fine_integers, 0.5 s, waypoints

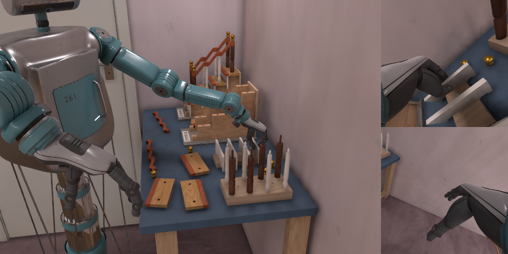R 548 -459 1257, 5 2 -100, 96 26 6, 96, tips 15 -12 123, 21 106 124, 4 106 125. L 632 408 937, 1 0 -100, -87 -49 -1, 8, tips 16 -35 124, 21 -58 125, 4 -57 125. Base. Camera 863 -806 1597, -36 83 -42, 92 38 -4
54787,-45940,125745,18978,24672,821,9600,1504,-1202,12308,2121,10563,12425,404,10632,12533,63172,40782,93667,-27038,15906,-49,794,1566,-3465,12402,2102,-5781,12524,429,-5737,12503,0,0,0

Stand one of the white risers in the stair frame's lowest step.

54783,-45939,125744,18978,24672,820,9600,1500,-1198,12309,2123,10560,12426,403,10630,12534,63161,40798,93671,-27041,15902,-46,0,1611,-4544,12060,2017,-5025,12290,424,-5275,12354,-7,21,2
